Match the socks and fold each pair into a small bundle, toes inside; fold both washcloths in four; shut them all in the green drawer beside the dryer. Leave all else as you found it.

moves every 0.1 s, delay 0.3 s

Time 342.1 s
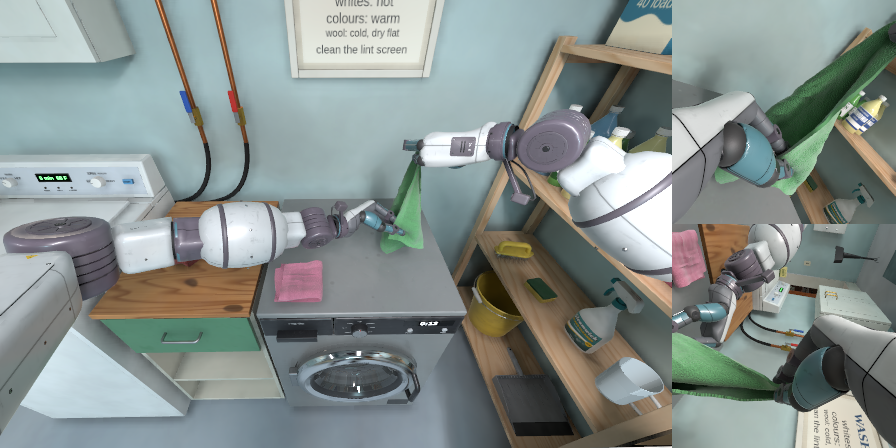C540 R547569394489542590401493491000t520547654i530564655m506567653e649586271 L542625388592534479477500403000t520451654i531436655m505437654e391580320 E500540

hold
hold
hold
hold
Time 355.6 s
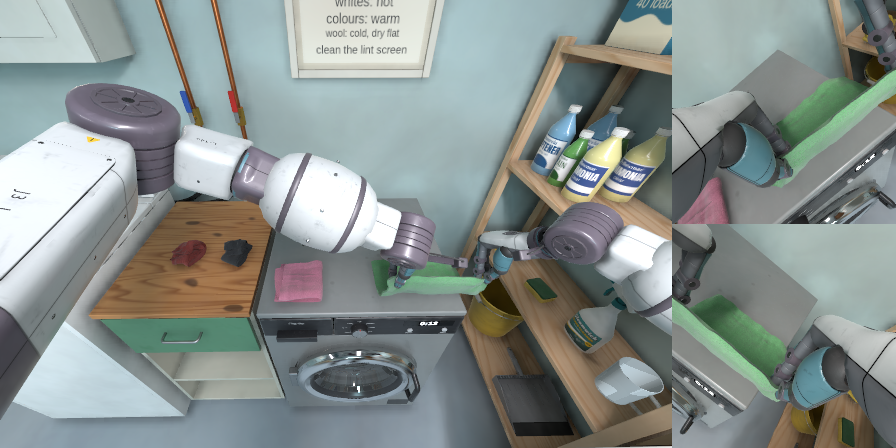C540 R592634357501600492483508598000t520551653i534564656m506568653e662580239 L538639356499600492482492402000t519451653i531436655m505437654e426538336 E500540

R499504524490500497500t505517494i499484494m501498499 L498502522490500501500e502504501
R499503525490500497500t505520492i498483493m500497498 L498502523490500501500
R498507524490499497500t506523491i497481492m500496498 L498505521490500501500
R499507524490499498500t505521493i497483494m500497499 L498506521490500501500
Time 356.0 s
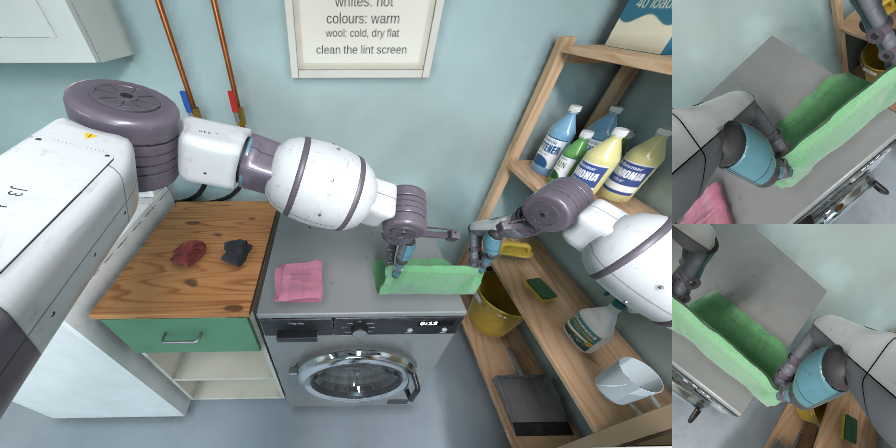C540 R591633366503598478483522596000t518551653i531565655m506568653e655590254 L538639364496598478483478404000t519451653i531436655m505437654e427537336 E500540

R499508523491500498500t506523491i498481492m501496498 L498506520490500502500
R500510521491500497500t508525490i502479491m501495498 L498506520491500502500
R499511521492500497500t507528488i499478490m501494497 L498508518491500501500
R499512520492499498500t506526490i496482492m500495498 L498509518492500501500e512512501
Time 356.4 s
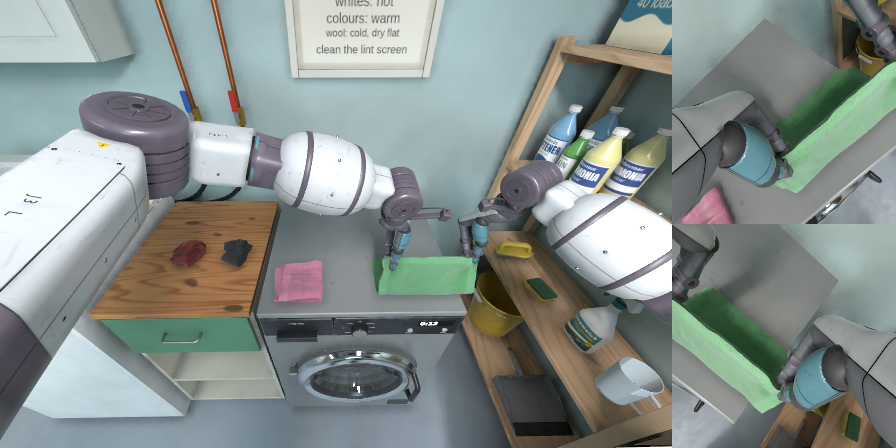C540 R591636375505593465484536592000t516551653i528565655m505568653e646596269 L537641371494593465484464408000t519451653i531436655m505437654e429541337 E500540

R499513519492500498500t508527490i501480492 L497511517492500501500e513512501
R500514519493500498500t508528489i499478491m501493498 L498512517492500501500
R499517518493500498500i493480491m501493497 L498514516492500501500
R499517518493499498500t505525490i493483492m501494497 L499514516493500501500
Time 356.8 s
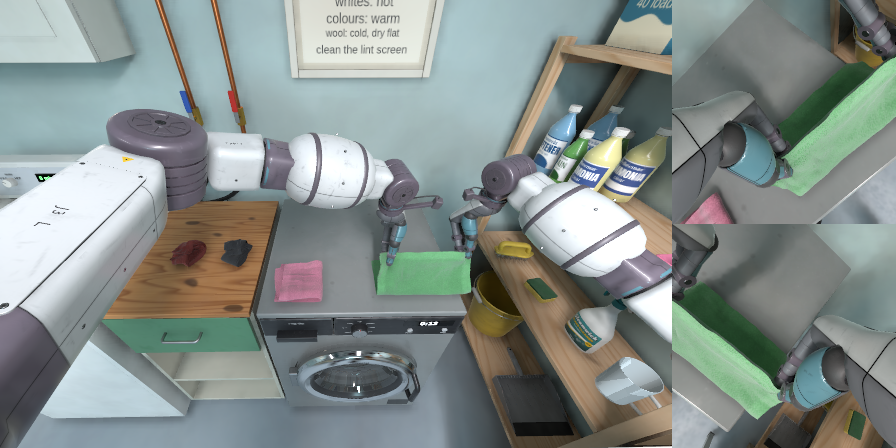C540 R590640382508588453484547587000t518551653i532564655m506570653e637598281 L536644378492588454485453413000t519451653i531436655m505437654e434546337 E500540

R499517518493500498500t506527489i494480491m500494497 L499514515493500501500
R499517516493500498500t505524490i493482492m500494497 L499514515493500501500
R499518515494500498500t504520492i493484493m500495498 L499515513493500501500
R500517515495499498500t505522491i493482492m501494497 L499514513494500501500
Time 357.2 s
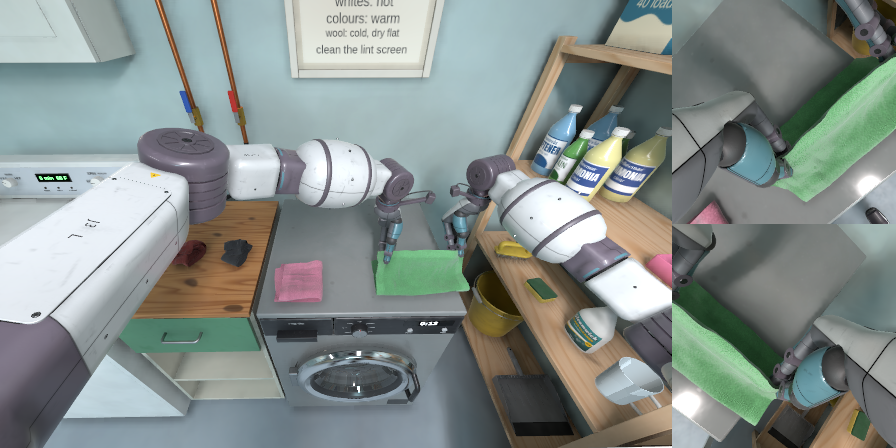C540 R590646389510582444486557581000t519553653i536563655m506569654e628598291 L536649384490583444486444419000t519451653i531436655m505437654e440553337 E500540

R500518515495499499500t503521492i491484494m500495498 L499515513495500501500
R501518514495500499500t506516494i497484494m500496498 L499515513495500501500
R501518512495500498500t507519493i500481493m501495498 L498515512495500501500
R501517510496500498500t508522492i499479492m501494498 L499514510496500501500
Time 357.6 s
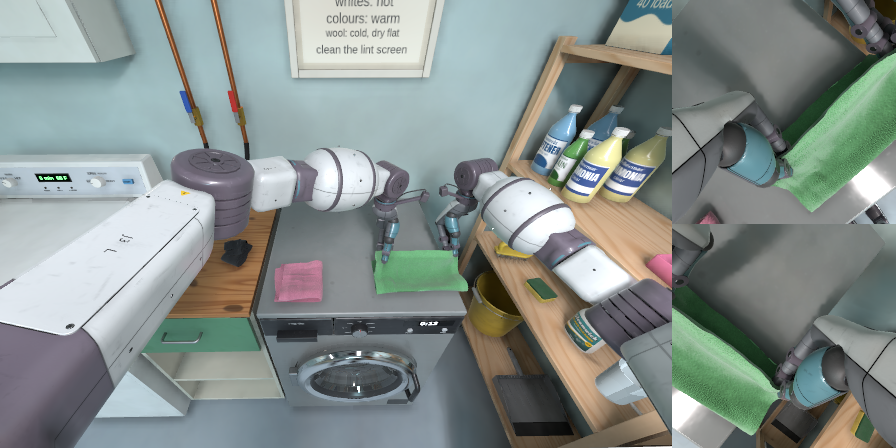C540 R589653395511577437487564575000t516554652i529565656m506570653e619598300 L536654388489577437486436425000t519451653i531436655m505437654e448560337 E500540

R502513508497499499500t508525490i499478491m501493497 L499511508497500501500
R502510505t508526489 L499508505498500501500e513514495
R502505503
R502502501500500499500i500478491m501493497 L498502501
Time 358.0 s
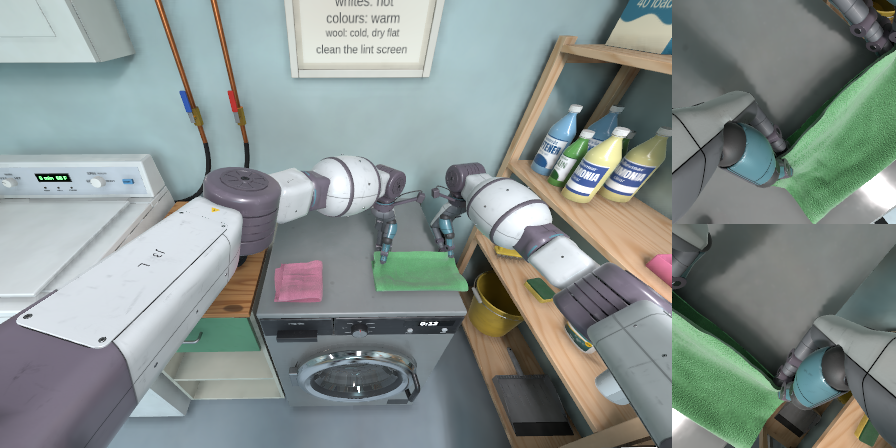C541 R589659400511572431488570571000t516552653i529564655m505570654e609597308 L536660392488572431487430429000t519451653i531436655m505437654e458567335 E500540

hold
hold
hold
hold
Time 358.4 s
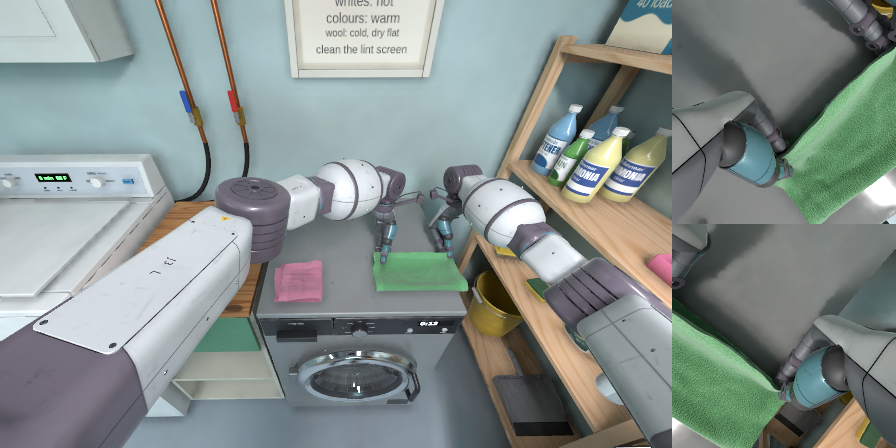C540 R589661401512570430488571569000t516552653i530564655m505570654e606597310 L536661393488571430488429430000t519451653i531436655m505437654e462571333 E500540

R501499497 L498499499
R500499495 L497499496e490503500
R499500493 L496499494e487505500
R499500494 L496500494e488506500
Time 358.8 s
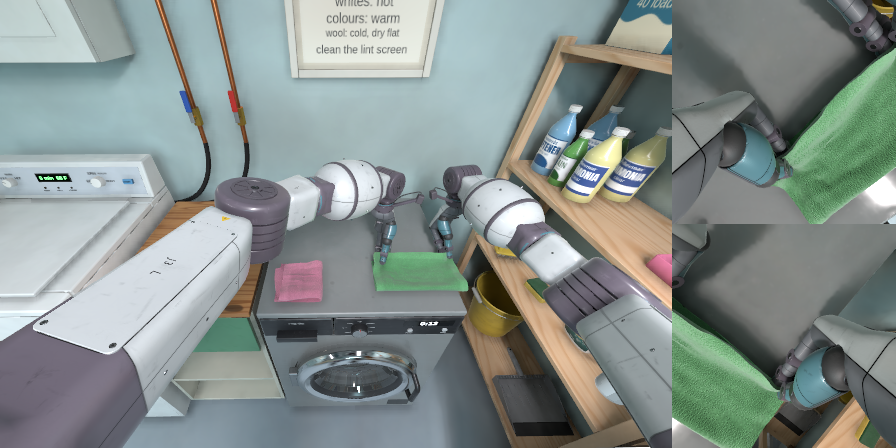C540 R589661401512570430488571569000t517552653i532563655m506570654e606597310 L536662393488571431488429430000t519451653i531436655m505437654e462571333 E500540

hold
R501500498
L499499501
hold
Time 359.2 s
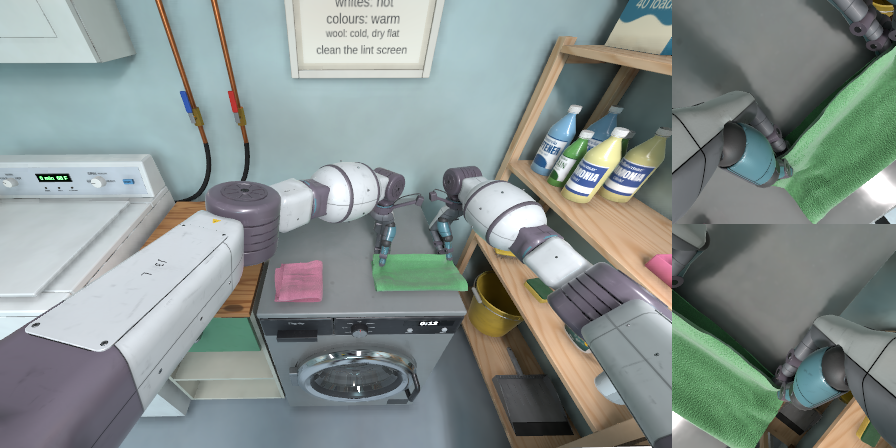C540 R588661399512571430488571570000t517552653i532563655m506570654e608598309 L535662391488571431488430430000t519451653i531436655m505437654e458573334 E500540

hold
R501499500t507524490i497482492m501494496 L499498501t505474490i497519492m501507496
R501498502t506510496i498494497m500499499 L499497502t503488495i498506497m501499498e499504499
R501497503t505494500i498508501m500504500 L499497503t503504499i500497498m501490500e500506499
R501497503t504488500i497515501m500506500 L498498504t503510500i503489500m501488500e500506499
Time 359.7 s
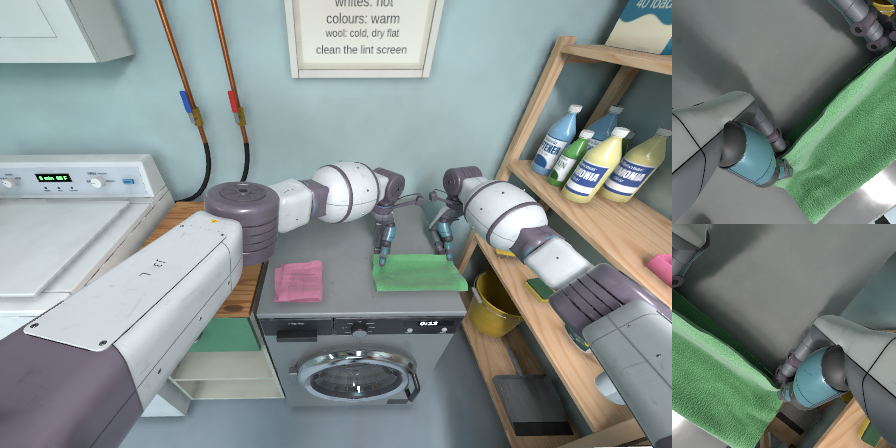C540 R588661398512571430488571570000t517552653i532563655m506570654e608598308 L535662391488571431488429430000t519451653i531436655m505437654e458573334 E500540

R501497505t505486501i498516501m500506501 L499497507t503512500i502486500m501489500
R500497508t503489501i498511499 L500496509t502510501i501490500m500494501
R499497510t500497501i499503499m500501501 L501497509t500503500i501499499m500499500
R500498510t500501500i499498499 L500499510i500503499
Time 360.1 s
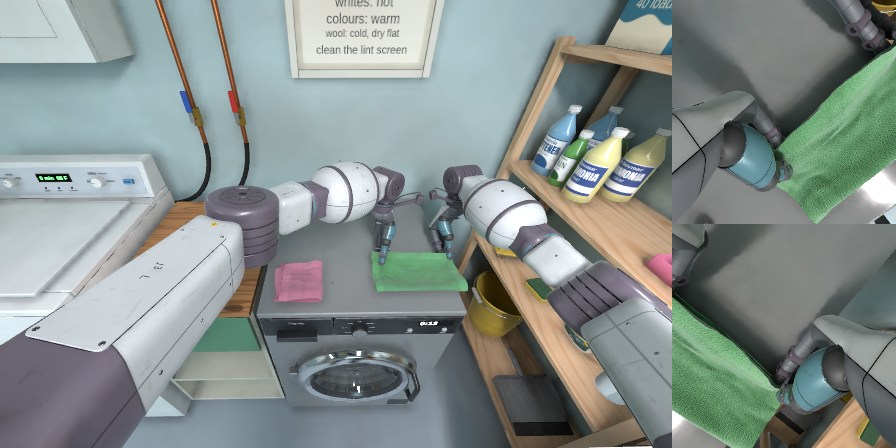C540 R589661399512570430488571569004t520547653i531569656m506573654e607597309 L535661392488571430488429430003t520453652i529430655m506429654e458575333 E500540

R500498512t499502500m500499500 L501498512m500501500
R500497514i500498500 L500496514
R500496515 L501496515
R500495515 L499496515
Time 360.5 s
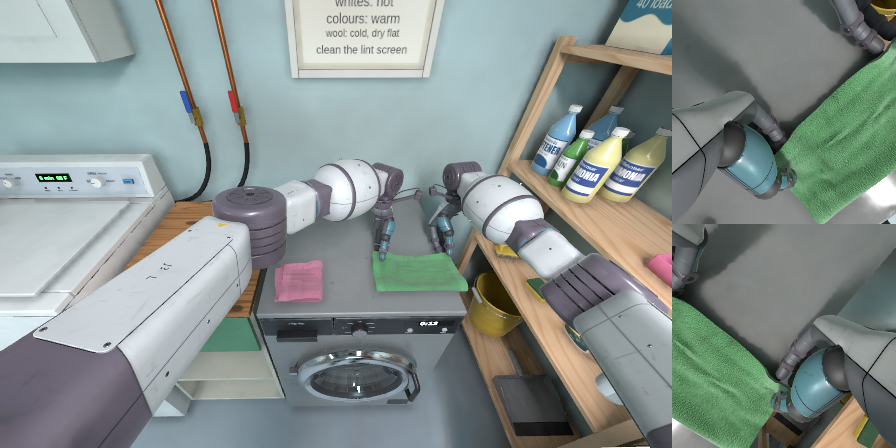C540 R589659403512570430488571569019t522538654i530578655m506577655e604595312 L535660395488571430488429430018t521461653i530422655m506423654e462574333 E500540

R500491515 L500492514
R500486515 L500486515
R500482515 L500482514
R500477513 L500482509e541489488
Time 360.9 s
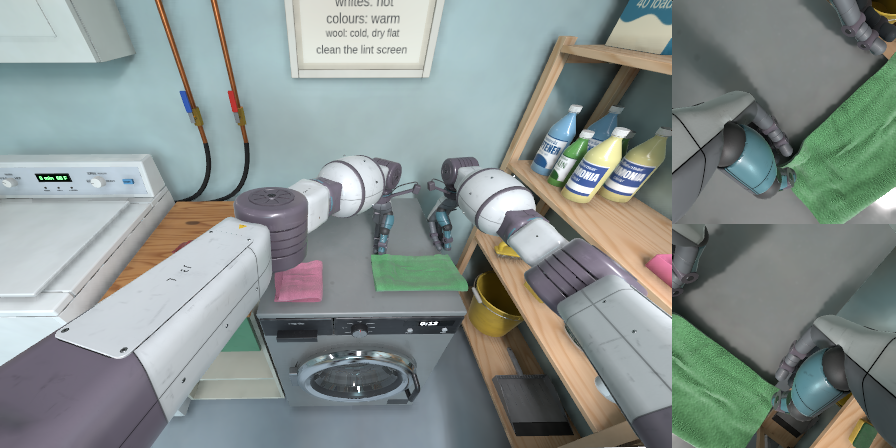C540 R589658408512570430488571569017t521539653i530576655m506576655e598591317 L535658401488571430488429430017t521461653i530423655m506424654e472574331 E500540

R500472511 L500488504
R500479506
R499491502
R499500500500500500500
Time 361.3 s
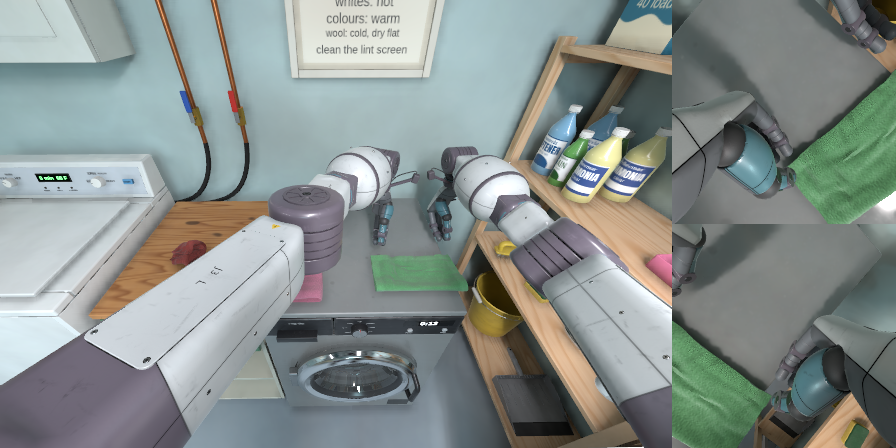C540 R589651414512570430488571569016t521539653i530576655m506576655e591584323 L534652406488571430488429430017t521461653i530423655m506424654e487570327 E500540

hold
hold
hold
hold
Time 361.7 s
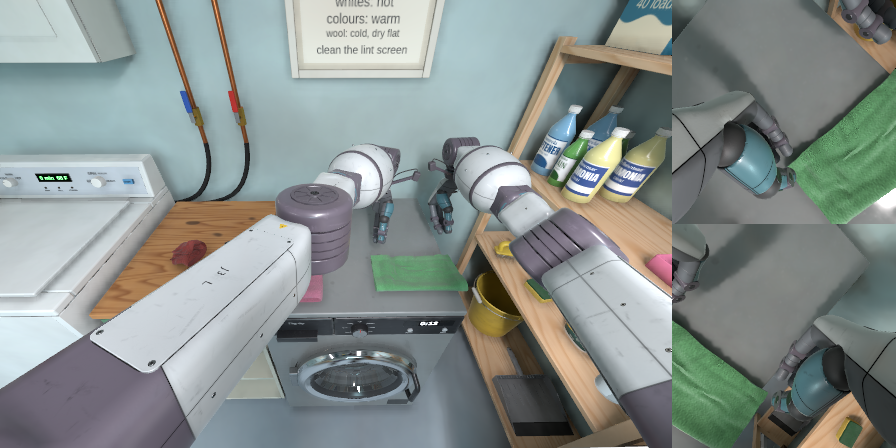C540 R589646416512571430488571570016t521539653i530576655m506576655e591582324 L534651406488571430488429430017t521461653i530423655m506424654e488569327 E500540

hold
hold
R500500499
hold
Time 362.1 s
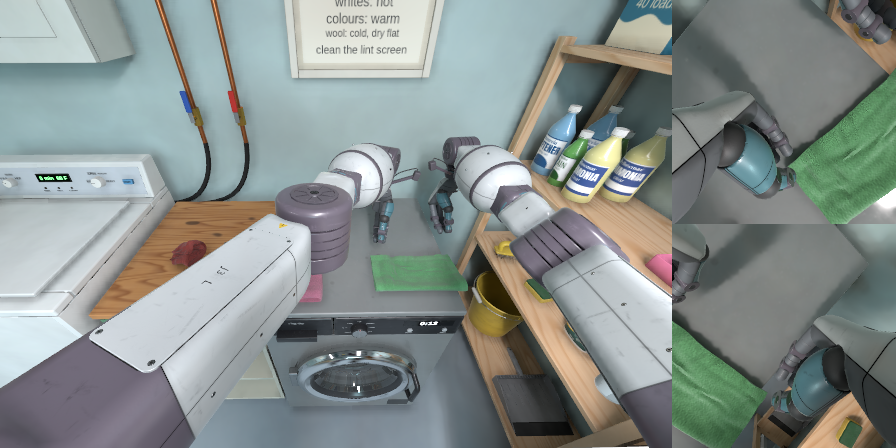C540 R589646416512571430488571570016t521539653i530576655m506576655e591581324 L534650407488571431488429430017t521461653i530423655m506424654e488569327 E500540

hold
R500500500
R500500500501499500500t500497500i500503500m500503500 L500499501t500504500i500496500m500495500e489499504
R500498499502498501500t500494500i500506500m500506500e512502495 L499497500501500500500t500508500i500492500m500492500e464499513
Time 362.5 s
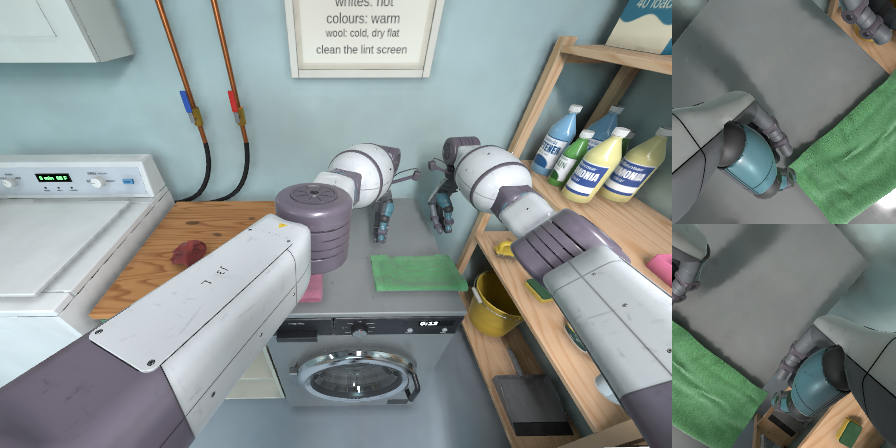C540 R589646415512571430488571570016t521539653i530576655m506576655e591582324 L534651407488571431488429430017t521461653i530423655m506424654e488569327 E500540

R501497496504497501500t500491500i500510500m500510500e521505489 L496494498503500499500t500511500i500489500m500489500e444497519
R502494495506495502500t500489500i500511500m500511500e526508484 L494490496504500498500t500512500i500488500m500489500e438494517
R501493493508493503500t500491500i500509500m500509500 L491488493505500498500t500512500i500489500m500489500
R502494491509492503500i500505500 L491489491506500499500t500511500i500489500m500489500
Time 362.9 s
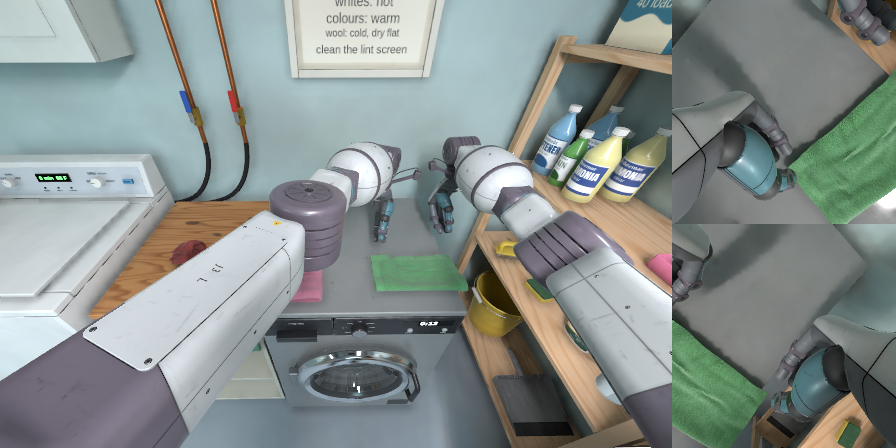C540 R588645415513572431487570570021t521537653i530579655m506579655e593582323 L534650406487571431488430430024t521464653i530420654m506420654e483569329 E500540

R504493491509492503500 L491487492506500499500
R503492491509492504500 L491486493506501498500
R503494491509492504500 L489489493506501498500
R502496491509492503500 L488489493506500498500
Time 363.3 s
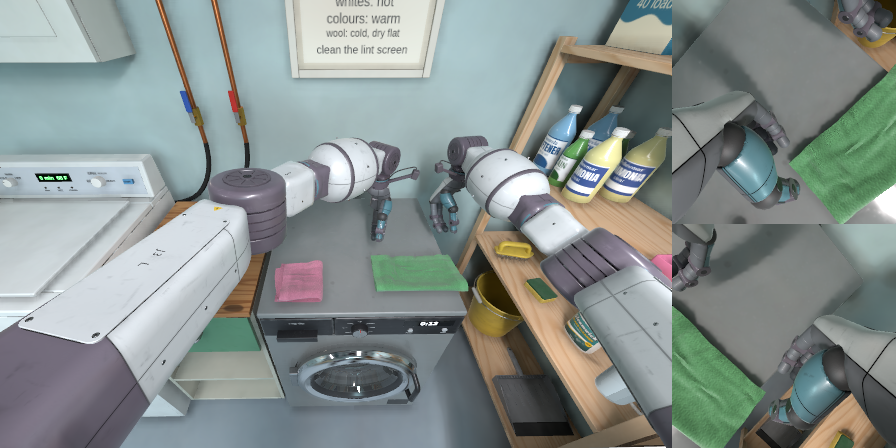C540 R589643413517579441478562576043t521526653i530590655m506590655e605587316 L532647405488576437487435425052t521478653i530406655m506406655e460566335 E500540

R502494491510492503500 L488488493506500498500
R502495491510492504500 L488489492506500498500
R503497490509492504500 L488491492506500499500
R503497490509492504500 L488491492506501499500
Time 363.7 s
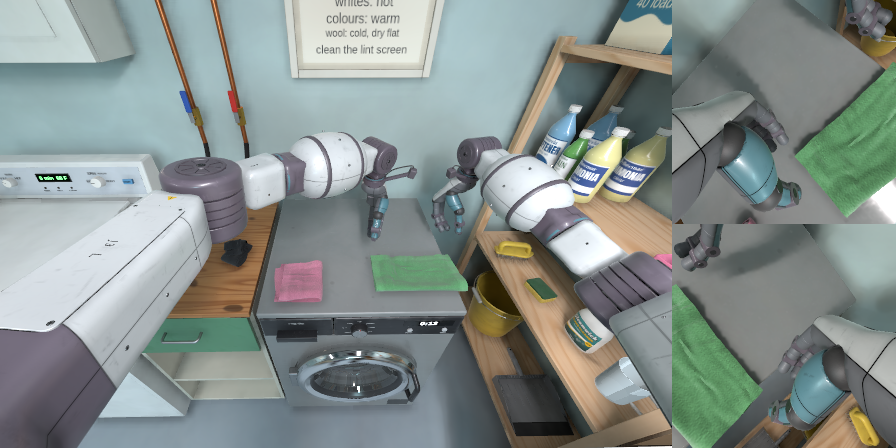C540 R591641411520587454467550580045t521526653i530590655m506591655e616591307 L527642402489582444484443419060t521482653i530402655m506402655e443562336 E500540

R503498490509492503500 L487491494506501499500
R503497491509491503500 L486492493506501498500e472490497
R503498491509491503500 L485494492506500498500
R503498490510492504500 L485494492506500499500
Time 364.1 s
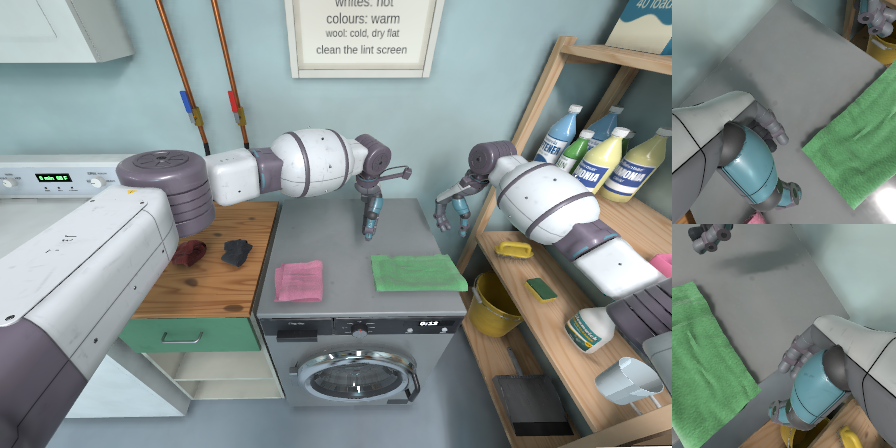C540 R591640408520593469456537581045t521526653i530590655m506591655e625594298 L523638399490587452483451414060t521482653i530402654m506402655e430559336 E500540

R502500490510492504500 L485496492506500499500
R503500490510492503500 L486496493506501499500
R503499491509492504500 L485497493505500499500
R504501490507491506500 L484498492505499499500
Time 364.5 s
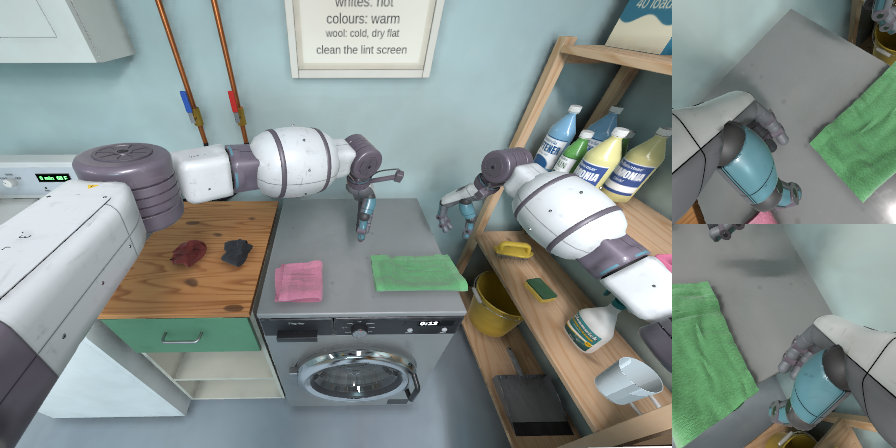C540 R593639405519597484444524579045t521526653i530590655m506591655e632597288 L517636397492591460482460410060t521482653i530402655m506402655e419556335 E500540

R504501491506491507500 L483499492505499499500
R503502490506491508500 L483499492505499499500
R503501490507491508500 L483499492504498499500e478496493
R504503490507491508500 L482499492504498499500e478495492
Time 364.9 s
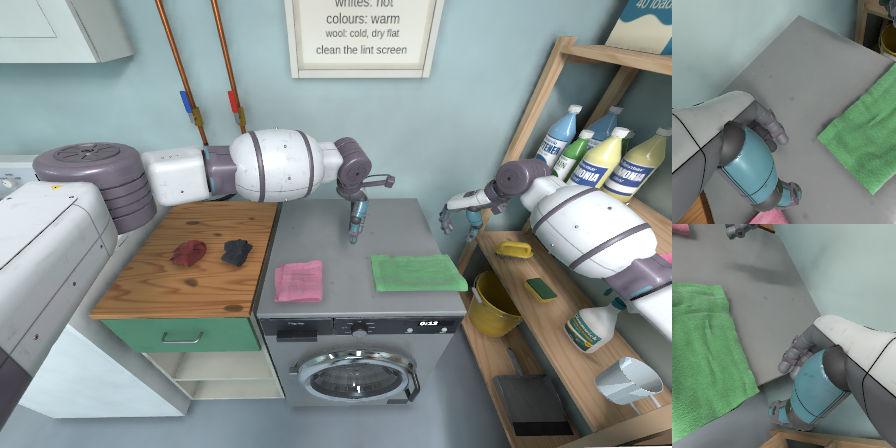C540 R593639401515599499434511575045t521526653i530590655m506591655e638598279 L511634394493595468481467407060t521482653i530402654m506402655e409555332 E500540

R504504491506491507500 L481499492504498500500
R504503491506492507500 L480499492504499500500
R504504491506491508500 L480500492504499499500
R504506490506491508500 L479500492505498499500
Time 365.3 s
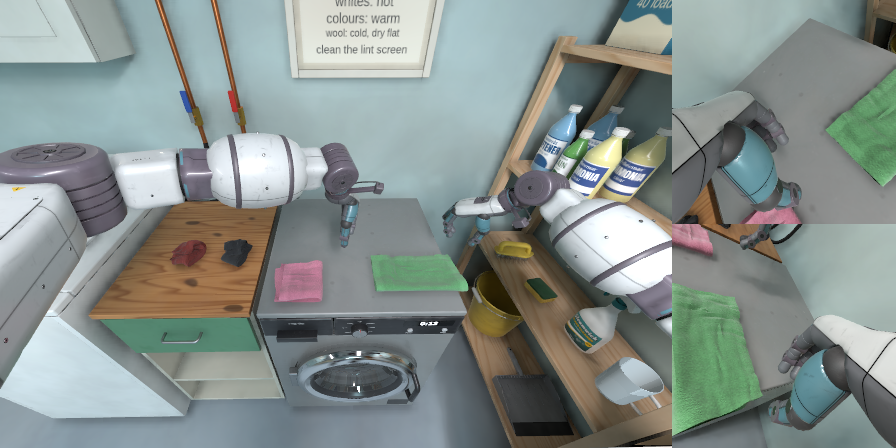C540 R594639398504599509425497566045t521526653i530590655m506591655e642600271 L504634391495597475483474405060t521482653i530402654m506402655e399554329 E500540

R504506491506491508500e504506486 L479499492505498499500
R504506490506491507500 L478499492505498500500
R504507490506491507500 L477500492504498500500e477497487
R503507490507491507500 L477499492504498499500e477496486
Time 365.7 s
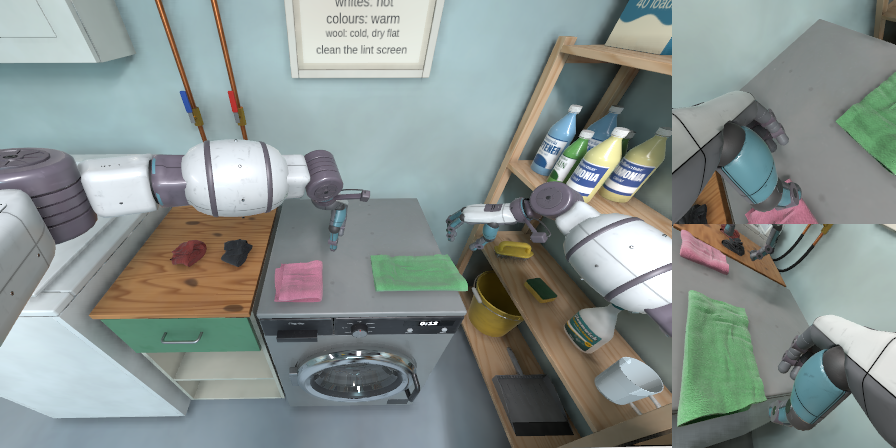C540 R595641394493598518418484555045t521526653i530590655m506591655e644603264 L496634388497598481485481403060t521482653i530402654m506402655e389554324 E500540

R503508490506491508500 L477499492504499499500
R503509490506491508500 L476501490504499500500
R503508491506491507500 L475500491505498500500
R504509490506491507500 L475499492505498499500
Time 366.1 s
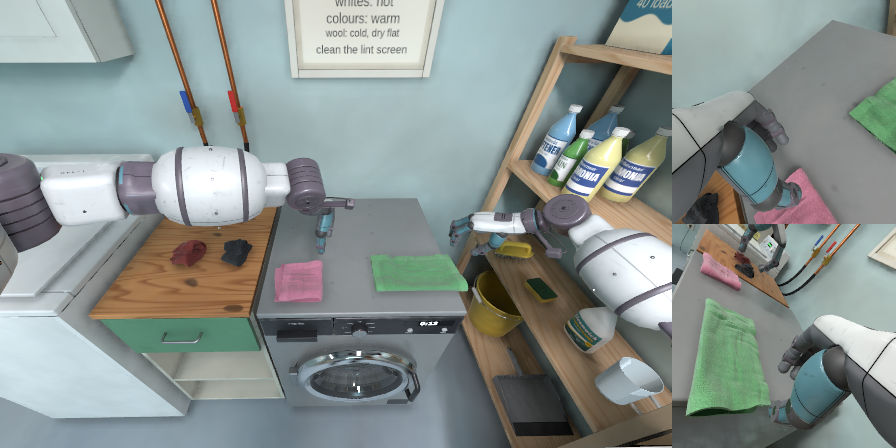C540 R596643391480595525414471542045t521526653i530590655m506591655e645606259 L487633386498599488487488402060t521482653i530402654m506402655e380553319 E500540

R503510491506492507500 L476500492504498499500
R503509492505492506500 L478500492504499499500e480499483
R502508493504493505500 L481500493503499500500
R502506494503495504500 L485500496503499500500
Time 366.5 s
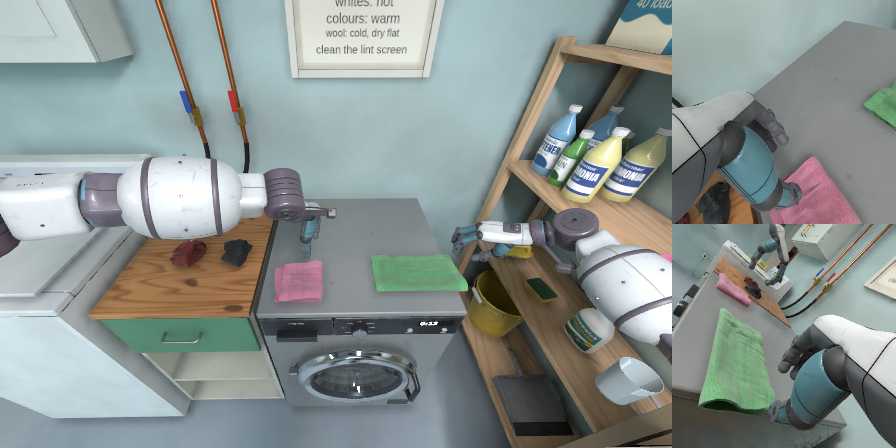C540 R597646387467590530413459528045t521526653i530590655m506591655e642611256 L477633382499600494489494401060t521482653i530402654m506402655e370554312 E500540

R501506496502497503500 L491501497
hold
L499499500
hold
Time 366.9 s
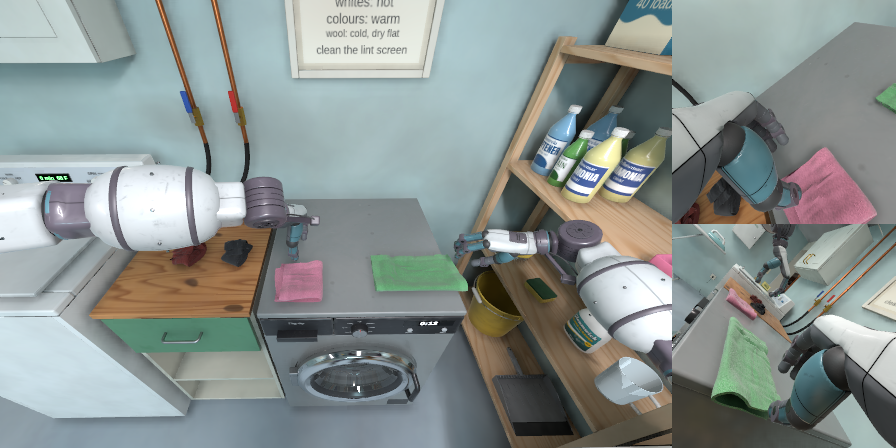C540 R598649384458585532415451517045t521526653i530590655m506591655e640616255 L470633380500600500491500400060t521482653i530402654m506402655e363554306 E500540

hold
R501501500500499501500
R502503499500498503500
R503507499501497506500
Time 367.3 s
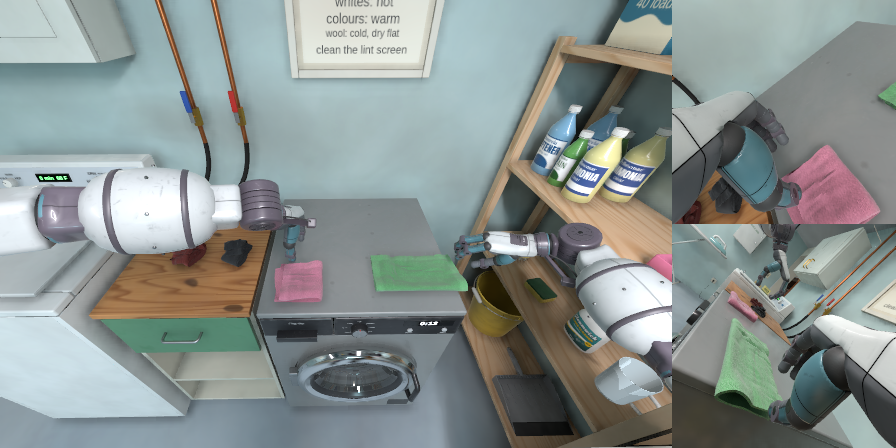C540 R598650384456584533415449515045t521526653i530590655m506591655e639616255 L468633379500600500491500400060t521482653i530402655m506402655e362555305 E500540

R504509499501497509500
R504512498501496510500
R504513498501496511500
R503516499501495511500
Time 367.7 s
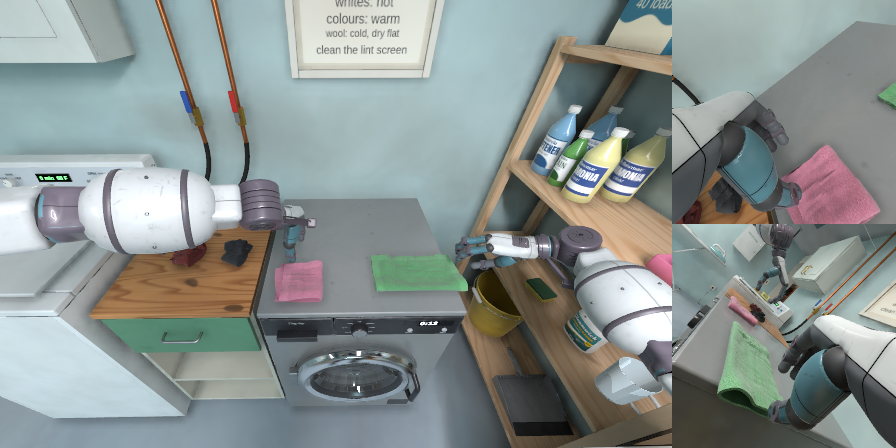C540 R598651383451581532418445512045t521526653i530590655m506591655e638617257 L468633380500600500491500400060t521482653i530402654m506402655e362555305 E500540

R503518499501495511500
R502519500501495511500
R501521500501496511500
R500522500500495510500
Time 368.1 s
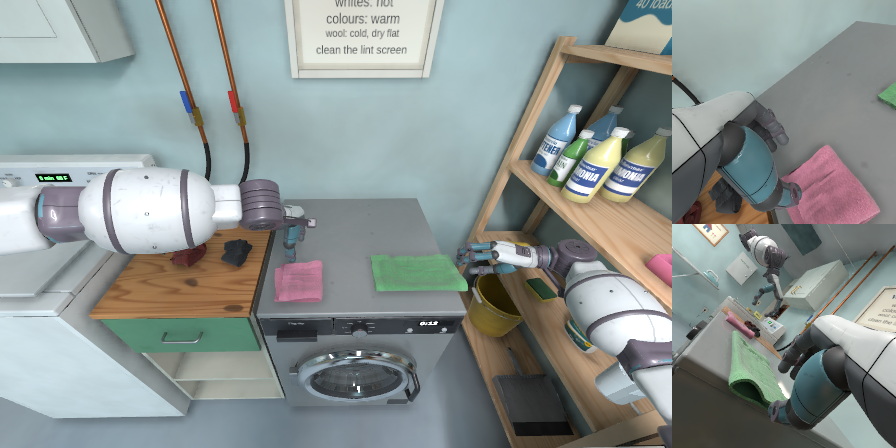C540 R599657382437572530427432507045t521526653i530590655m506591655e631622261 L468633380500600500491500400060t521482653i530402654m506402655e362555305 E500540

R498520500500495508500
R493514500500497505500
R488507500
R486502500e500504494
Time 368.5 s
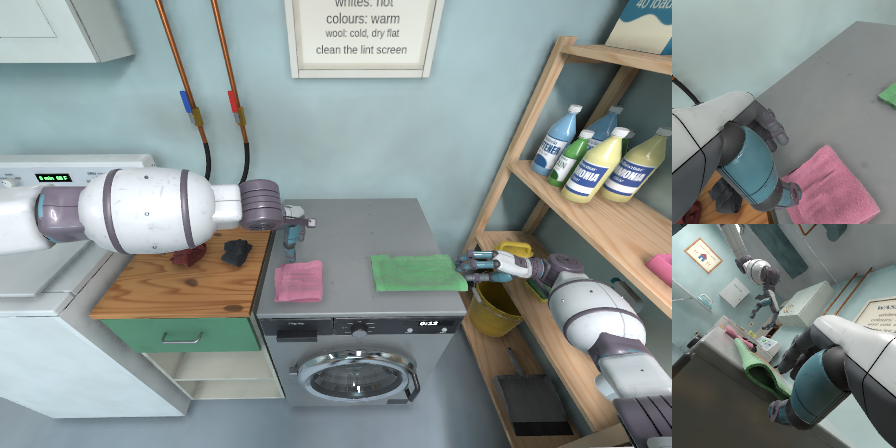C540 R599664382424560526438422501045t521526653i530590655m506591655e623625270 L468633379500600500491500400060t521482653i530402654m506402655e362555305 E500540

R488500500e502503495
R493501499
hold
hold
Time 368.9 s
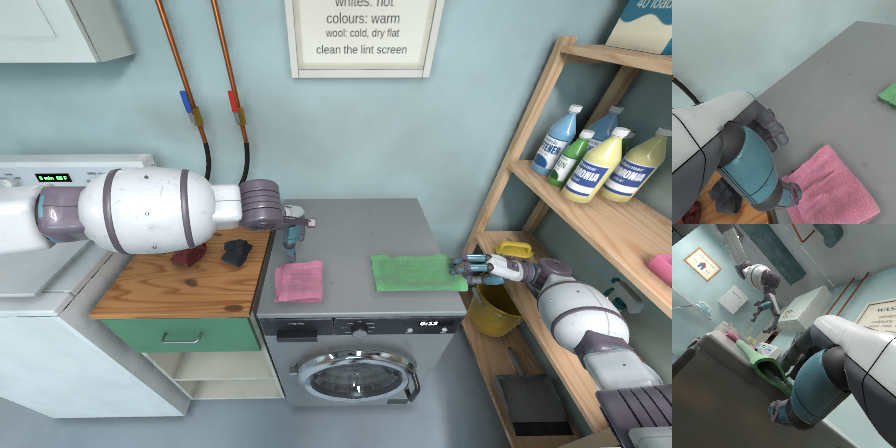C540 R594667382422558525440420500045t521526653i530590655m506591655e619626274 L468633380500600500491500400060t521482653i530402655m506402655e362555305 E500540

hold
hold
R500502500
R500504501
R500504501
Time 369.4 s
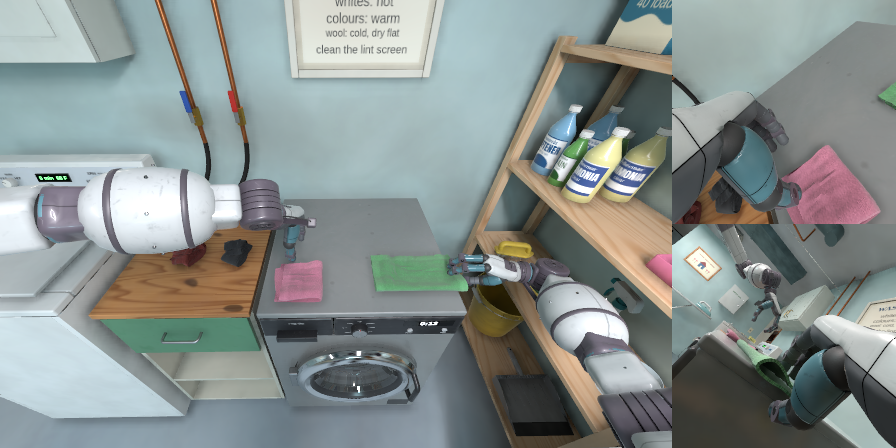C540 R593667382423558525440420500045t521526653i530590655m506591655e620626272 L468633379500600500491500400060t521482653i530402654m506402655e362554305 E500540

hold
hold
hold
R500501499
